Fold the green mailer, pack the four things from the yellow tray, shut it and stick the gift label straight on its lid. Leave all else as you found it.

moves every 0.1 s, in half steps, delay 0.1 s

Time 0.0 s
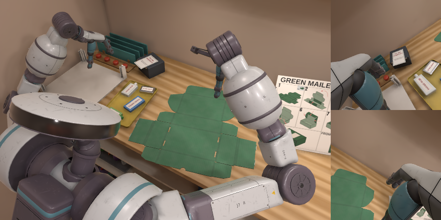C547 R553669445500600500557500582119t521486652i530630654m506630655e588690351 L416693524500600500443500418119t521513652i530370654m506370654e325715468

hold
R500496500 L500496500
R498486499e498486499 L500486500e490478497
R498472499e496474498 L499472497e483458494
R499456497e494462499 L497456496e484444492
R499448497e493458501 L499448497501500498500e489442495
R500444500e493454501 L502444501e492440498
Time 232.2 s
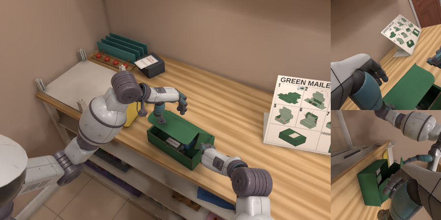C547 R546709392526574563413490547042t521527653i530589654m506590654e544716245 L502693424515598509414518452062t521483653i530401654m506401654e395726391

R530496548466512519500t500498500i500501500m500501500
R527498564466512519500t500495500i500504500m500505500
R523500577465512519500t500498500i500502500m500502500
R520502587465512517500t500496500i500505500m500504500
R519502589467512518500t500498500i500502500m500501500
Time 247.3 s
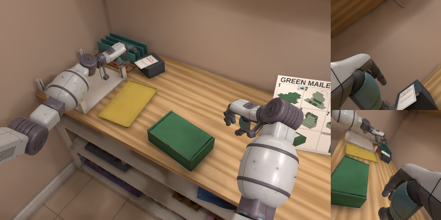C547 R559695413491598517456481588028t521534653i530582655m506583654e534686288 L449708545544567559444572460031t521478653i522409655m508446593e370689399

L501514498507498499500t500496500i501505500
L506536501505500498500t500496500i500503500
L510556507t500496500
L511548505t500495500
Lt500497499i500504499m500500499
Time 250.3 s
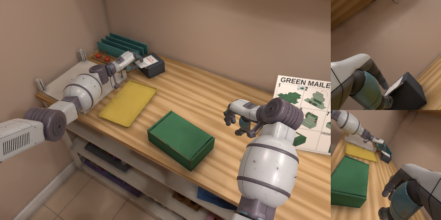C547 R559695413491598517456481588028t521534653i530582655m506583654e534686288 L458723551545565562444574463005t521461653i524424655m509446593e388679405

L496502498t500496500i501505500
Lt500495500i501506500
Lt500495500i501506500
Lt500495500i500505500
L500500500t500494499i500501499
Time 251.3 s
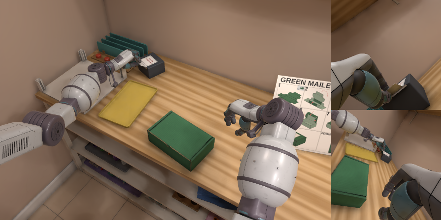C547 R559696413491598517456481588028t521534653i530582655m506583654e534686288 L456718550544565562444574462000t521452653i525436655m509446590e384684403

L500426500i501508497m500500496
L503418499m500500496e458502504
L503420495m500500496
L505434476
L513448453m500500496
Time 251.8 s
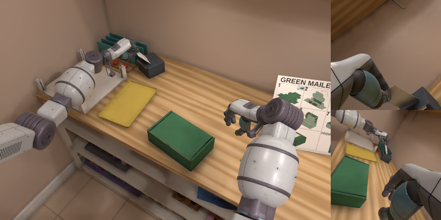C547 R559695413491598517456481588028t521534653i530582655m506583654e534685288 L456698548544565562444574462000t521451653i525436655m509446584e374685403

L523466429
L527476420m500500497
L519488442m500499498
hold
Lm500498498
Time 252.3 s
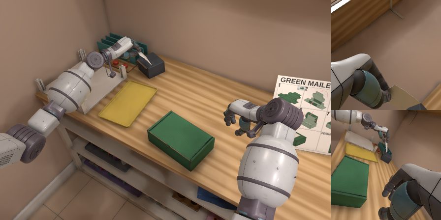C547 R559695413491598517456481588028t521534653i530582655m506583654e534686288 L461692534544564563445575463000t521451653i525436655m509445580e367694395

hold
hold
hold
L501498498
L501498498
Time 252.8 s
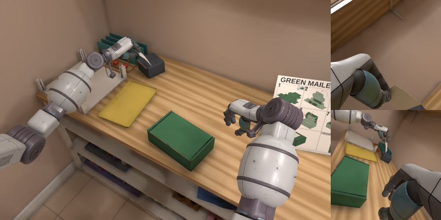C547 R559695413491598517456481588028t521534653i530582655m506583654e534686288 L461692534545564562445575463000t521451653i525436655m509444578e366694395

hold
hold
hold
L519500460500498500500e516532466
L537500418500496500500e535562430
L549502393499494502500e554578406
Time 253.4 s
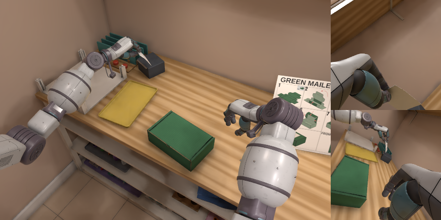C547 R559695413492598517456481588028t521534653i530582655m506583654e534685288 L463692529545564562445574462000t521451653i525436655m509444578e370700389

L546496395500492500500e564568404
L546498398500492500500e555558409
L544500399500494500500e529548421
L544500399499494502500e510540432
L544498399500494500500e504534436
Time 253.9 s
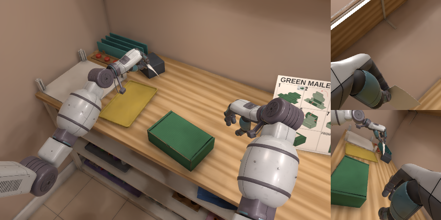C547 R559696413491598517456481588028t521534653i530582655m506583654e534686288 L474692503541565564447574459000t521451653i525436655m509444578e379714367

L546496398500494500500t502492498e502528439
L547500396500494500500e502526441
L548498399500494500500e502524445
L548498399500494500500e502522450
L546498400499494502500e499518455
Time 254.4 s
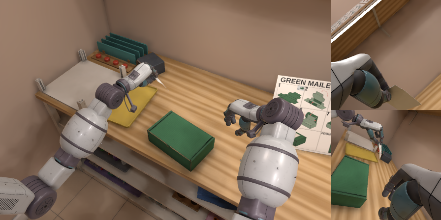C547 R559696413491598517456481588028t521534653i530582655m506583654e534685288 L486691477537564567450575456000t521451653i525435655m509444578e380721353

L546500398499494502500e497514461
L546498398500494500500e494512466
L546498398500494500500e492510474
L546500398500494500500e492506485
L547498401500494500500e490502497
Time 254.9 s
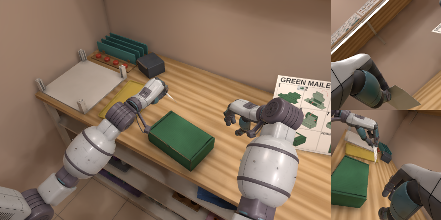C547 R559696413491598517456481588028t521534653i530582655m506583654e534686288 L497690451533565569452574453000t521451653i525435655m509444578e379724344

L547498401500494500500e492498507
L546502404499496502500e493494519
L537518418499496502500e488492525
L527536440e481494526
L515534469500498500500e485496517
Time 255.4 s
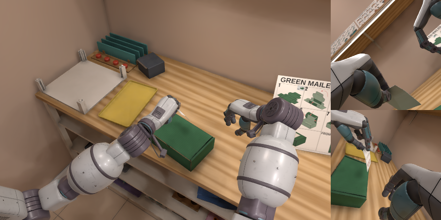C547 R559695413491598517456481588028t521534653i530582655m506583654e534685288 L507692427530564570454574451000t521451653i525435655m509444578e376723348

L507514490
hold
hold
hold
hold
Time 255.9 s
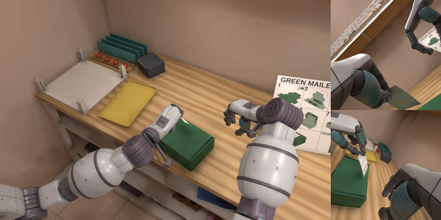C547 R559696413491598517456481588028t521534653i530582655m506583654e534685288 L509695425530564571454575451000t521451653i525435655m509444578e375722349

L498512504491490491500e510500498
L498524508485482484500e517500497
L500530509485480484500e515498505
L500528504490484489500e505494518
L492526494495490493500e486492524
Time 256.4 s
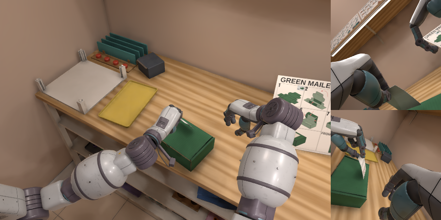C547 R559696413491598517456481588028t521534653i530582655m506583654e534686288 L508700426528567568467574441000t521451653i525435655m509444578e377722350

L482530482e471498510
L476532475
L477534474
L480536477
L483542481
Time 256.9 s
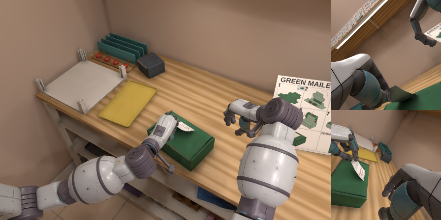C547 R559695413491598517456481588028t521534653i530582655m506583654e534686288 L504707421528568568470573439000t521451653i525435655m509444578e370723348

L485546484
L488544488t503492497e477504487
L493528492
hold
hold
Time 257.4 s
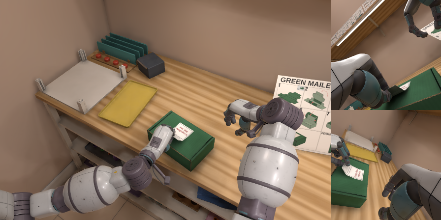C547 R559695413491598517456481588028t521534653i530582655m506583654e534685288 L501717418528568568470573439000t522451653i525436655m509444578e365724345

hold
R461508521496494498500 L504500502
R420514542492486494500 L506500501
R395518556490482493500 L508502502
R397516557490482493500 L507502503
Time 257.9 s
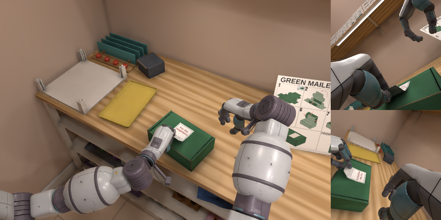C547 R546698419493599512449486585028t521534653i530582655m506583654e531685294 L502717418528568568470573439000t522451652i525436655m509444578e366724345

R399518554490482493500
R399518554490480493500 L504500500
R400520552490482493500
R405524550490484493500
R425544535494488495500
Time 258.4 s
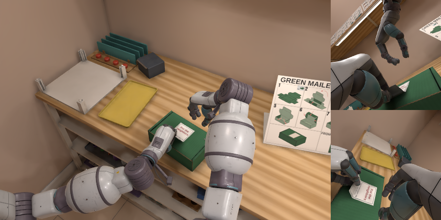C547 R524702431498600503436496577028t521534653i530582655m506583654e522683309 L503717418528568568470573439000t521451652i525435655m509444578e367724345

R451568519495492497500
R477578502498496499500
R492566498
R497552496
R498534499
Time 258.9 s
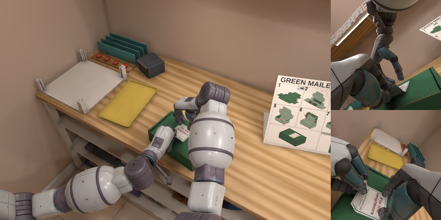C547 R515718435500600500432500574028t521534653i530582655m506583654e517687310 L503717418528568568470573439000t521451652i525435655m509444578e367724345

R499520497
hold
hold
Rt501500501i501502501
hold
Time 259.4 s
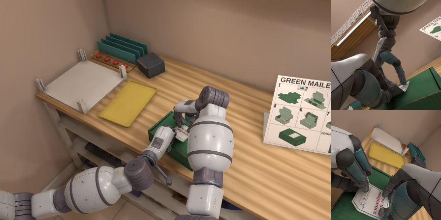C547 R514719435500600501433499574028t521534653i529581654m506582654e517687310 L502717418528568568470573439000t522451652i525436655m509444578e367724345

Rm500500501
L502498505
Rt501500500i500503500 L504500506
R501520498
hold
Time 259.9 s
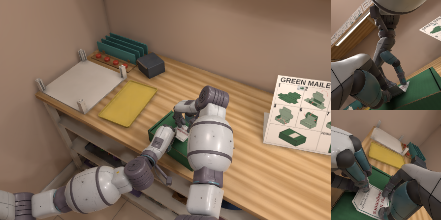C547 R514719435500600501433500574028t521534653i530582654m506582654e517687310 L503717418528568568470573439000t522451652i525435655m509444578e367724345

Rt502500500
hold
Lt501496499i500504499
Ri500502501 Lt500499500i500501500
Lt500501500i500499500
